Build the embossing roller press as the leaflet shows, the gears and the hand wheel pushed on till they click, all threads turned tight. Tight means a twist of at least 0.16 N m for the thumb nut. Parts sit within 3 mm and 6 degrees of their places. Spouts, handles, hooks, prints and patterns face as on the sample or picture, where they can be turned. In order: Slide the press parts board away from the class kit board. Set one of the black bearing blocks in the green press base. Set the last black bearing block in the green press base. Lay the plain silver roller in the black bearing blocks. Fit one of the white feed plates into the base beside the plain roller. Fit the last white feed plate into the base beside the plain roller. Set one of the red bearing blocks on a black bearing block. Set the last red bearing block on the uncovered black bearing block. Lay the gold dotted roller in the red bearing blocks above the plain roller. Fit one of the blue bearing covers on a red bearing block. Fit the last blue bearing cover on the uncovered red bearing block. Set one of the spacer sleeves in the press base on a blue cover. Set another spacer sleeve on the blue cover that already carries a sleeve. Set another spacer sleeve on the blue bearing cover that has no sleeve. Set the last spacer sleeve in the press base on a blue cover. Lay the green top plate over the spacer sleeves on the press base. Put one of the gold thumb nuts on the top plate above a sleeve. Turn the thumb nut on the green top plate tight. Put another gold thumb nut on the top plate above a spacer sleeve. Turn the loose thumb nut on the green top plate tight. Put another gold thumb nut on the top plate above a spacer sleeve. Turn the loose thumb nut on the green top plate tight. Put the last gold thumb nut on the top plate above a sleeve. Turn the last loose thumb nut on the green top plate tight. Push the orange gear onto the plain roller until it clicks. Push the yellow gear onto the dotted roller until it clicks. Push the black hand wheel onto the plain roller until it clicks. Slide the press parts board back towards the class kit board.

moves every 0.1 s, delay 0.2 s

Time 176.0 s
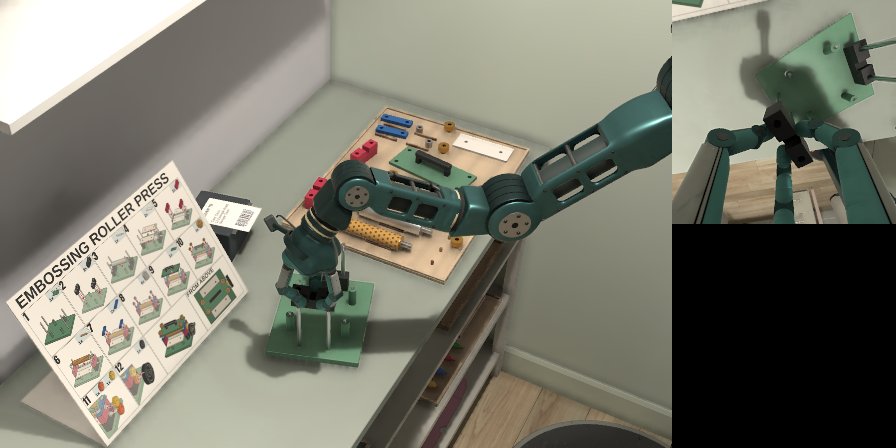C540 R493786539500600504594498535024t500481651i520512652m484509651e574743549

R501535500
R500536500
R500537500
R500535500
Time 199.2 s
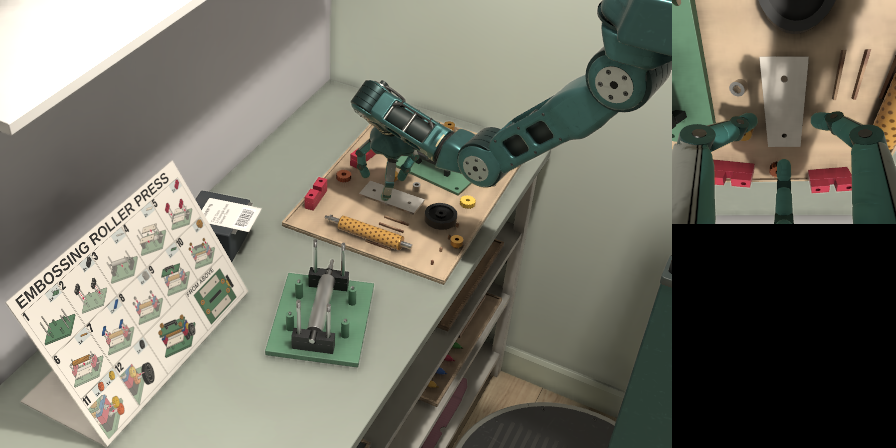C540 R529811653490599505414494449072t500456653i538522653m462522652e573757602

R500503500
hold
Rt500503500i497498500m502499500
Rt500509500i492496500m507496500
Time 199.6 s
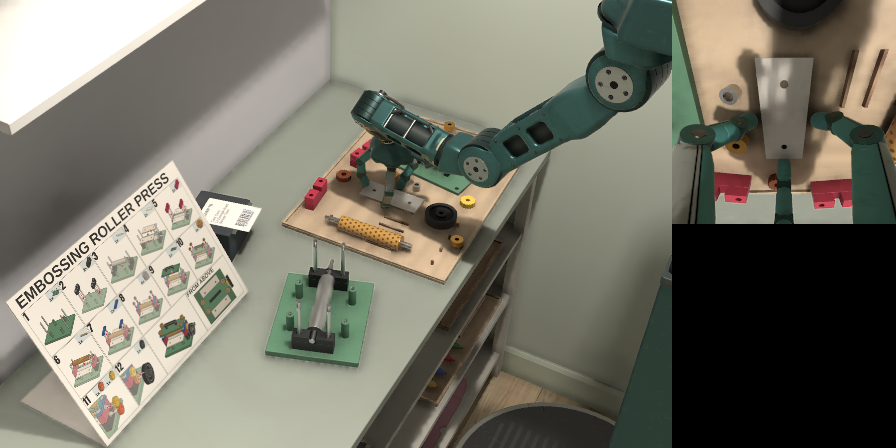C540 R529816653490599505414494449072t500456653i538522653m462522652e573757602

Rt500512500i489494500m510494500
Rt500512500i489494500m510494500
Rt500501500i499499500
Rt500507498i491495497m506496498
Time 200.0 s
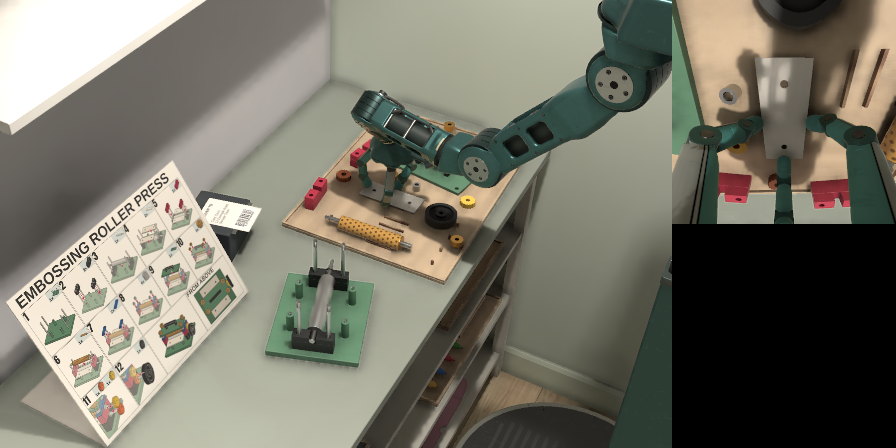C540 R529816653490599505414494449055t500465653i532518653m469518652e573757602

Rt500509497i488493496m508496497
Rt500510497i488493496m508496497
Rt500510497i487493496m506496498
Rt500511497i486492495m505497498
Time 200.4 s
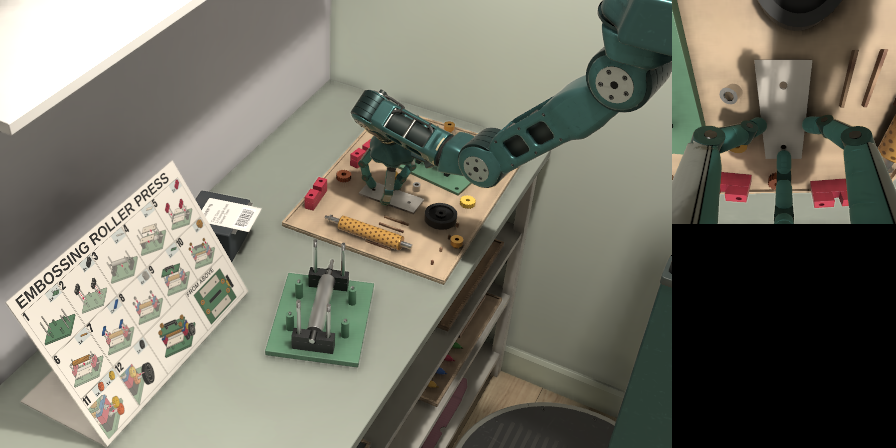C540 R529816653490599506414494449045t500468652i529517653m477513650e573757602

R500500500t500512497i485491495
Rt500513496i484491494m504498499
Ri483490494m503498499
R500499500t500514495i481489492m504498498
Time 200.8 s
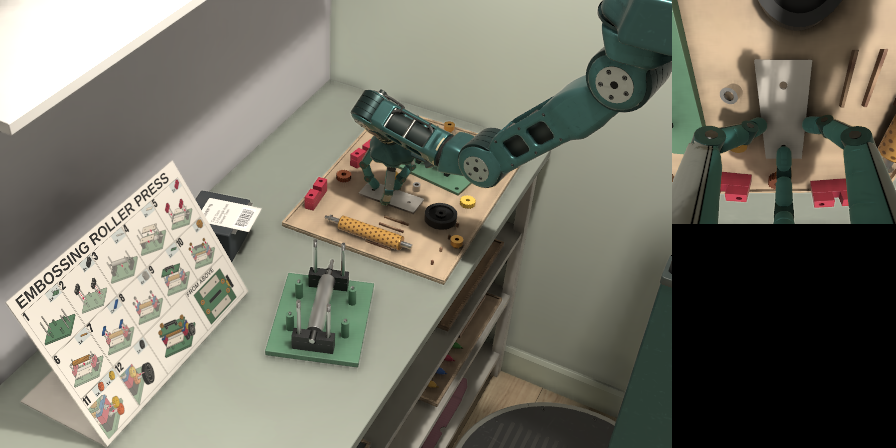C540 R529816653490599506414494449040t500468652i529517653m483510648e573757602

hold
R500498500
R500498500
R500496500
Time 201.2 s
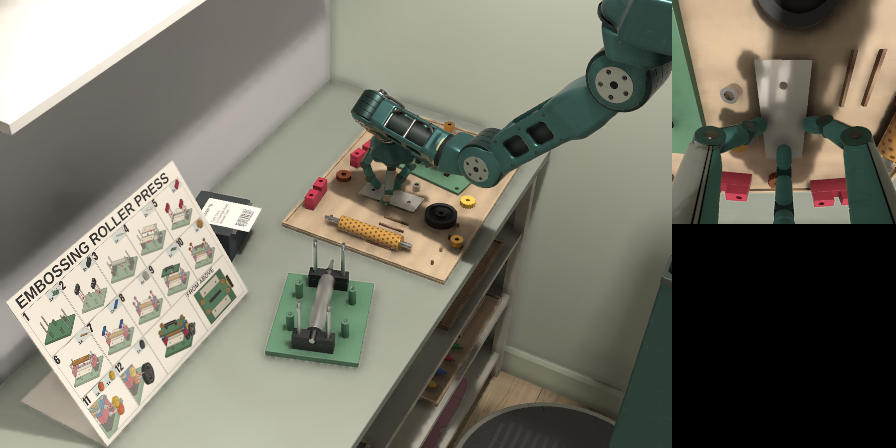C540 R529816653490599505414494449037t500468652i529517653m487508646e573757602

R500493500
R500490500
R500489500
R500488500
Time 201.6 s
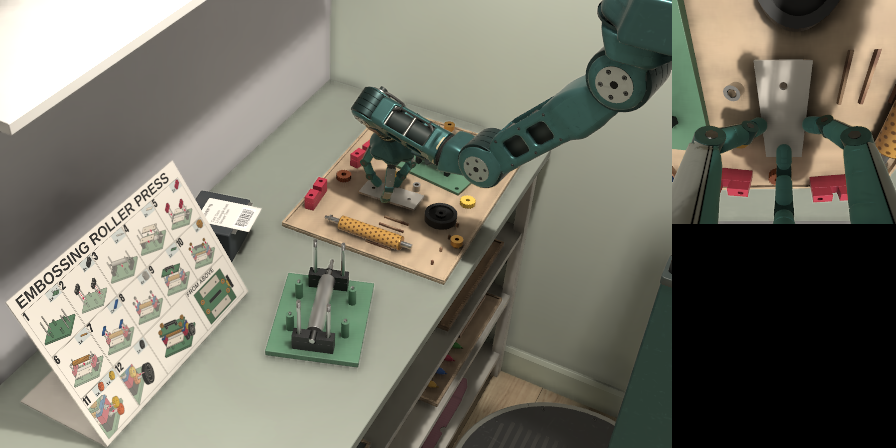C540 R529814653490599506414494449037t500468652i529517653m487508646e573757602

R500488500
hold
R500497500
hold
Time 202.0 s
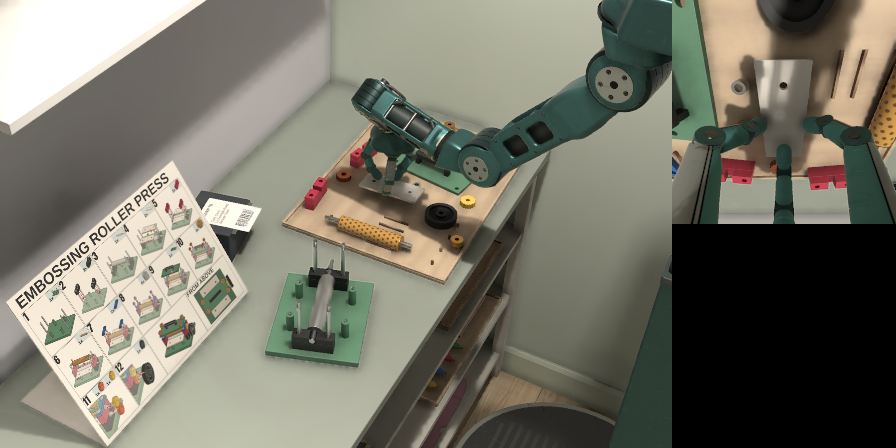C540 R529809653490599506414494449037t500468652i529517653m487508646e573757602

hold
R498486501501499500500
R495471503502497501500
R485459501503491502500
R475457495504484503500
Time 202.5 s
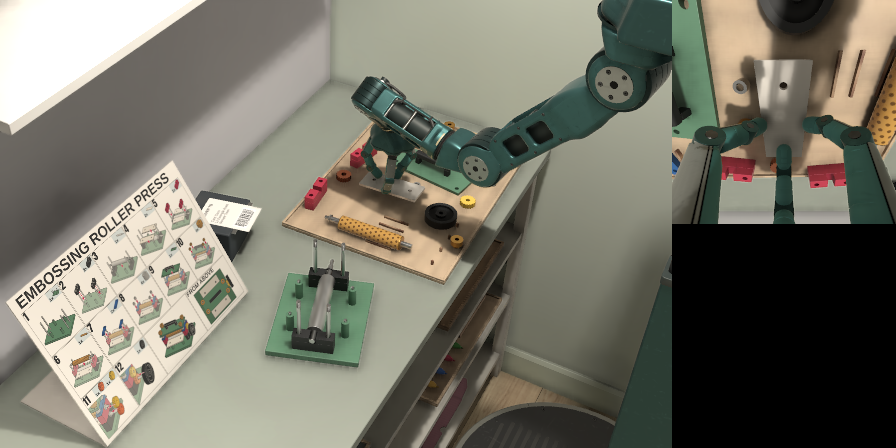C540 R529807654490599506415494448037t500468652i529517653m487508646e572757602

R467461481504478503500
R464468466502474502500
R465477454500471501500
R469484449500471501500
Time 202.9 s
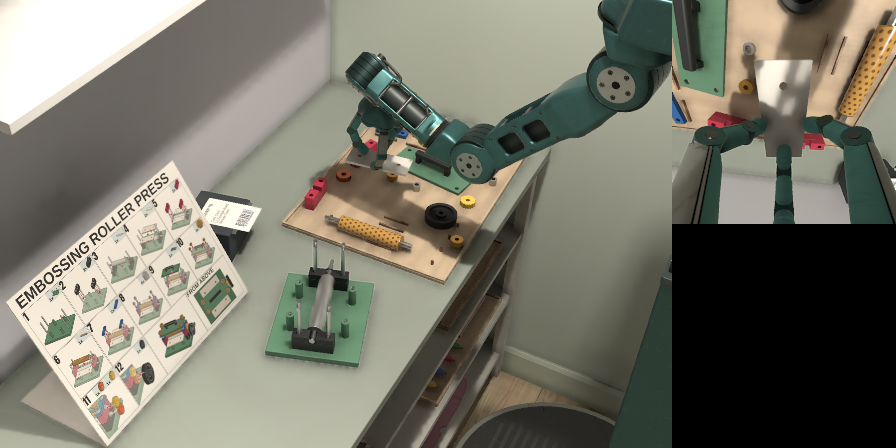C540 R520790651484598508427494432037t500468652i529517653m487508646e568754600

R474490445499471500500
R478493442499471500500
R482495440499471499500
R486497440499471499500
